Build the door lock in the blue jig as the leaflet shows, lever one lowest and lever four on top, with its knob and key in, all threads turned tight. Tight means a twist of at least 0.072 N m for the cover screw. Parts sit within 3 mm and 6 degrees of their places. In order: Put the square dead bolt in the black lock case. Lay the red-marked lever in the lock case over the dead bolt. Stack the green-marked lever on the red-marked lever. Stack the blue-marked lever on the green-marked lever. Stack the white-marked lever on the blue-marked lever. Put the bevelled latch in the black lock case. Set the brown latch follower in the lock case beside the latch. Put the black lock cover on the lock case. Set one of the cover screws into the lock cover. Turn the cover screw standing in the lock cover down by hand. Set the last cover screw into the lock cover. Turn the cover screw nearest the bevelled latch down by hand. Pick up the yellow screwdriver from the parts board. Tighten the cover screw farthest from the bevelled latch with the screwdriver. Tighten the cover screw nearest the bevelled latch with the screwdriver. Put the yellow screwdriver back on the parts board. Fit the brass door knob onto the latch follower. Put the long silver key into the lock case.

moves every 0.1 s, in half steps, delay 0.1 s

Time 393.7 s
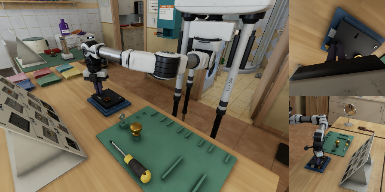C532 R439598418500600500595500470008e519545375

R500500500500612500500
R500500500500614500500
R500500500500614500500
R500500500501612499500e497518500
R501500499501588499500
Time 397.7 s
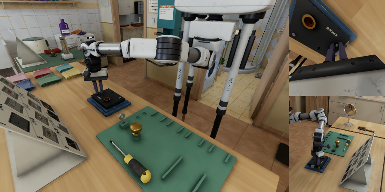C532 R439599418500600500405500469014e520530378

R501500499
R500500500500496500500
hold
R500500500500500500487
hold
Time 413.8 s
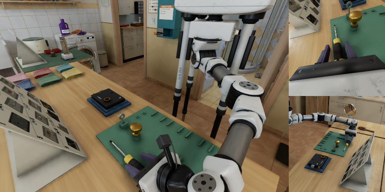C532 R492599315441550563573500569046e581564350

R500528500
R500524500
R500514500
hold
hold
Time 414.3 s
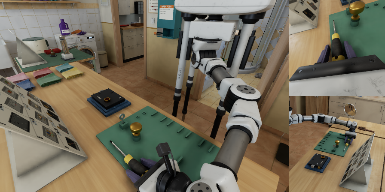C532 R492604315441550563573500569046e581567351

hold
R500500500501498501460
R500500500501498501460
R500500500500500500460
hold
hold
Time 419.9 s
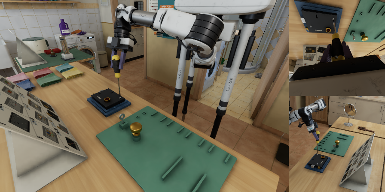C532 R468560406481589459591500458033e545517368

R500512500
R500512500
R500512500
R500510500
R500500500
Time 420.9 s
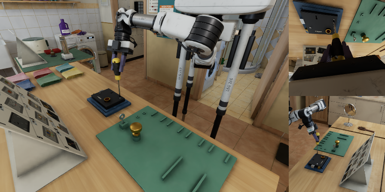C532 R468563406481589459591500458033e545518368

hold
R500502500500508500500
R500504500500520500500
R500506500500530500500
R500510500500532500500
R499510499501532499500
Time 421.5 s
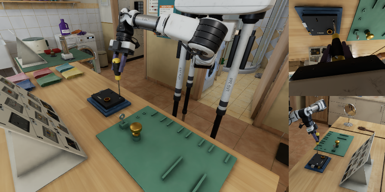C532 R468563406474589463582500442033e548520365

R500508497501532499500
R497508500500534497500
R496508499500534497500
R496508499500532497500
R501508499500532500500
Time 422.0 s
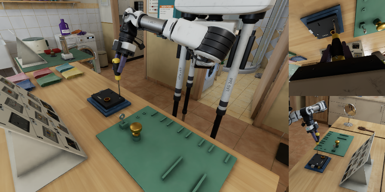C532 R468563406465590472562500421033e553525361

R500508497500534500500
R500508497500534500500
R497508497500534497500
R499508499499534499500
R499510499499526499500
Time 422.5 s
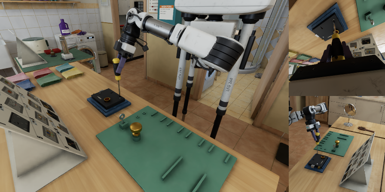C532 R468563406458589484537500407033e558531357

hold
hold
R500502500500498500500
R500504497500494500500
R499506499499490499500
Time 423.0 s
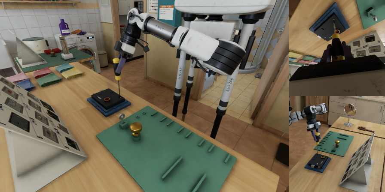C532 R468563406457589486534501406033e559532357

R499506499499490499500
hold
hold
hold
R494488500499492499500
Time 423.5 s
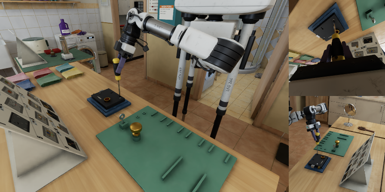C532 R468563406458589484538500407033e558531357

R487472505499482499500
R464460512500468500500
R437464526500454500500
R426476531500448500500
R429488531499452501500
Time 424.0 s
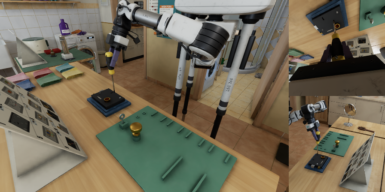C532 R457555410467590471565499424033e543519368

R437494528499458501500
R441498524500462500500
R450504521500468500500
R459506517500474500500
R472508515499478501500
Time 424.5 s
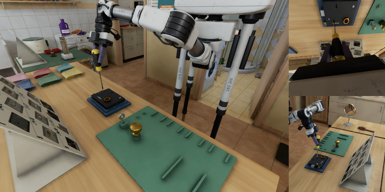C532 R442555416478590462586499449033e525515383

R480512512499482501500
R486518506500488500500
R494520503500494500500
R499514501
hold
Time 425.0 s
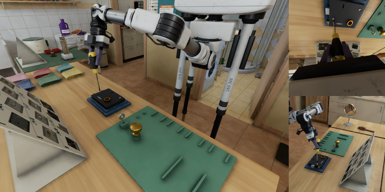C532 R439559417481589459590499457033e521516386

hold
hold
R500500500500498500500
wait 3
R500498497
R498500496
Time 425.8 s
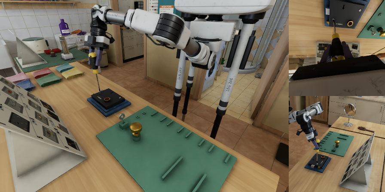C532 R439559418482589459591499458033e521516386

R497504497
R499508499
R500510500
R500512500
R500512500
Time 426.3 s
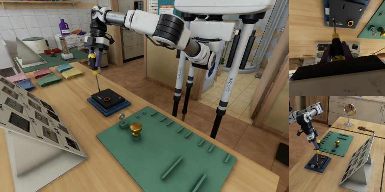C532 R439561417482589459591499458033e521517386

R500512500
R500508500
R500500500
hold
hold
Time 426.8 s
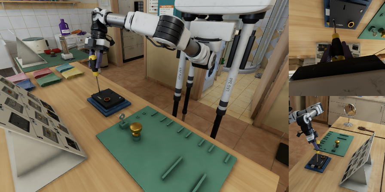C532 R439562417482589459591500458033e521518385

hold
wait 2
R501500499500502500500
R501502499500512500500
R500506497500524500500
R500508497500530500500
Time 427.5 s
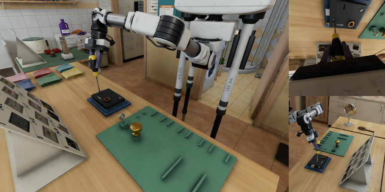C532 R439562417479589461588500453033e522518383

R497508500499532499500
R497508500499532499500
R497508500499532499500
R500508497500532500500
R500508497500532500500
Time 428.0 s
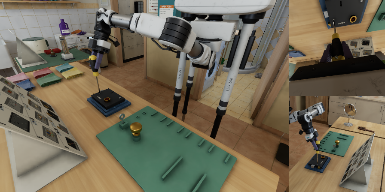C532 R439563417469589468571500430033e527520378

R500508497500532500500
R499510499499534499500
R499510499499534499500
R499508499499534499500
R499510499499534499500
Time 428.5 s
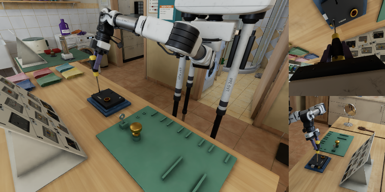C532 R439563418460589479548500412033e532523372

R499510499499532499500
R499510499499522499500
hold
hold
R497504500499492499500e493506502
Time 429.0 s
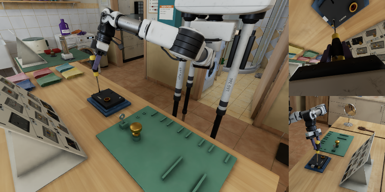C532 R439563418457589486532500405033e534525370

R497506497499486499500e487508505
hold
hold
hold
R504488490501494496500
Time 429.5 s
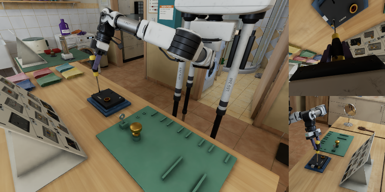C532 R439563418458589483537500407033e532526371

R512470478504486490500
R531466447508472480500
R550476421514462474500
R561490401519454471500
R563498394522452471500
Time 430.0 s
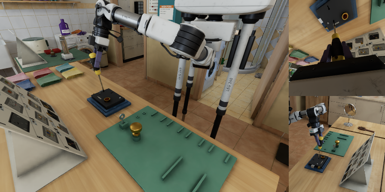C532 R446557405476596483556500417033e537523369

R563502394525452471500
R561504395528454474500
R560504400528454477500
R560504400531454479500
R556506401532454481500e542512479
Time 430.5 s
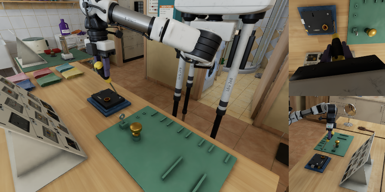C532 R462557378502600503586500448033e547527362

R556508401534454485500e543508481
R553510404534454488500e541518481
R552514405534454491500e539520482
R550520404535454495500e541518483
R550524404535452498500e538530481
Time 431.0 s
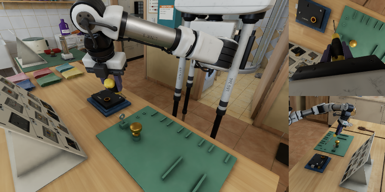C532 R476560353504593536599500488033e558531357

R546530406535454501500e529544481
R542540410535454503500e525552480
R535546417533456506500e525554482
R532552423531458508500e522556485
R525558433529462511500
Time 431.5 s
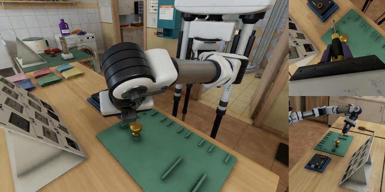C532 R487570329481577561595500530033e565544353

R521566443527462512500
R516572457524462515500
R509576464523464514500
R504576476522466515500
R498570484517470514500
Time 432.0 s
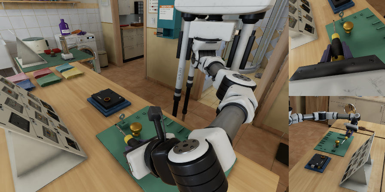C532 R492588316452558565580500560033e576562350

R498558493512480511500
R499544499506490506500
R500536500
R500528500
R500516500
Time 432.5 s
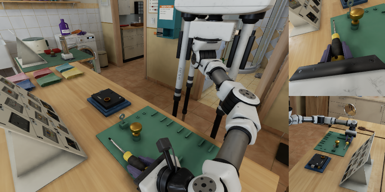C532 R492601315440550562572500570033e581572351

hold
hold
hold
R500502500
R500506500
R500510500
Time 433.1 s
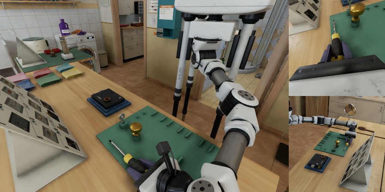C532 R492603315440550562572500570033e581572351

R500510500
R500508500
R500498500
hold
hold
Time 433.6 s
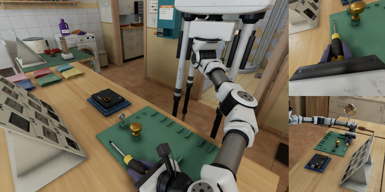C532 R492604315440550562572500570033e580572351

hold
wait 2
R500500500501500501513
hold
hold
R500500500
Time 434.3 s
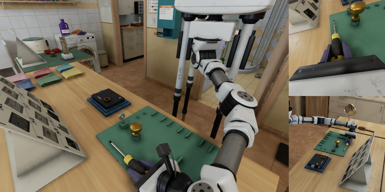C532 R492604315440550562572500570033e580573351

hold
hold
hold
hold
R499482499496492496510
R499462499491480492500
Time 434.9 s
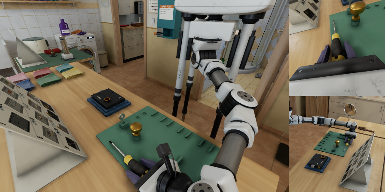C532 R491603315439550562572500570052e582572351

R497436503487464485500
R496422513485450481500
R495420534485442475500
R496430554487440473500
R495448569489442473500e571370532
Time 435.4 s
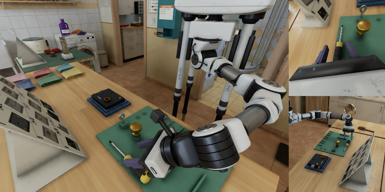C532 R490586320431566530539499592056e607554355

R495468575492444473500e539354537
R496484574497450475500e514366538
R499492568501456479500e498402531
R500498555502464483500e492438520
R501502545501470487500e489462512
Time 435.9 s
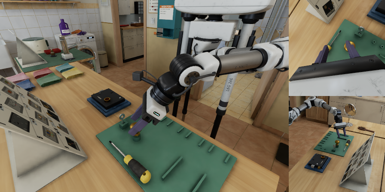C532 R490580338442581498495499600056e611525363

R501510534500476489500e486482503
R501516523501480490500e487500496
R500522511503486491500e490512490
R502524504501490496500e493514490
R501518501e497510494
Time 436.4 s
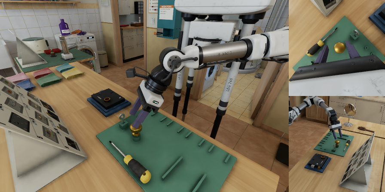C532 R490584345451586489477500597056e608524362

hold
hold
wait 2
R502504504e503510497
R503510508e504522493
R503518506e504530490
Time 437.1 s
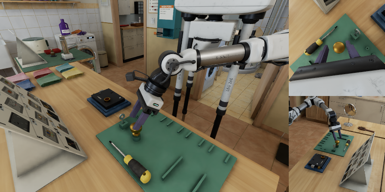C532 R490586346451586488476500597056e609527361

R501524501e504530490
R500530500
R500528500
R500526500
R500524500
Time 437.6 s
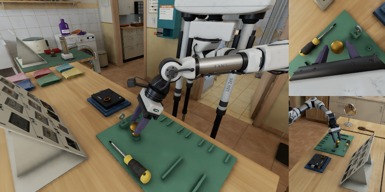C532 R490593346451586488476500597056e609532360

R500514500
hold
hold
R500500500501500499460
R500500500501500499460
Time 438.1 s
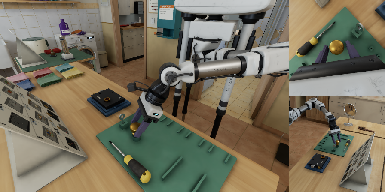C532 R491595346451586488476499597056e609533359

R500500500500500500460
hold
R500500500500500500460
R500500500500500500490
R500500500500500500490
R500500500500500500490
